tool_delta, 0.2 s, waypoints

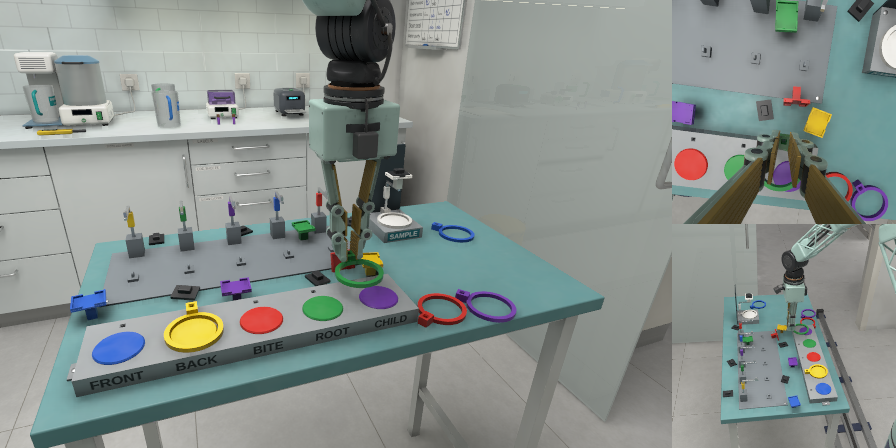R 30 328 645, 1 100 1, 94 -1 34, 15. Base. Camera 411, 1 41 91, 100 -2 0

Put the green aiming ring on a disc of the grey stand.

R481456504502499501496 B500500500
